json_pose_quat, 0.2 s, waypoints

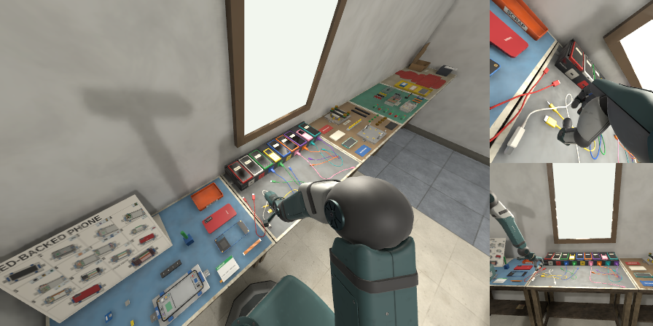R 308 435 73, 17 -4 -98, 30 95 2, 14, tips 18 26 106, 17 68 108, 6 43 74. Base. Head 52 50. Camera -16 234 825, 40 51 -77, 79 -61 0
{"arm": {"position": [0.308, 0.435, 0.073], "rotation": [0.089, 0.154, 0.984, -0.005], "gripper": 0.014, "thumb": [0.018, 0.026, 0.106], "index": [0.017, 0.068, 0.108], "middle": [0.006, 0.043, 0.074]}, "base": [0.000, 0.000, 0.000], "head": [0.908, 0.873]}

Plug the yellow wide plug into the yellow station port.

{"arm": {"position": [0.309, 0.435, 0.073], "rotation": [0.087, 0.154, 0.984, -0.005]}, "base": [0.015, 0.000, -0.002]}
